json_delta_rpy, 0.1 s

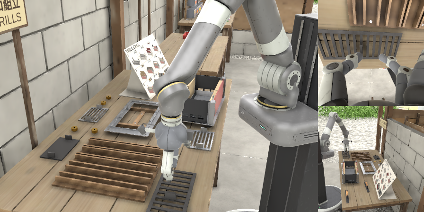R 496 96 102, -5 -7 -100, -55 -83 9, 42, tips 0 -34 176, 30 125 157, 0 31 178, -30 124 158. Base. Camera 826 925 724, -30 -86 -41, -95 32 1

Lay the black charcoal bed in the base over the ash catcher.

{"arm": {"position": {"x": 2.9, "y": 7.3, "z": -8.7}}}
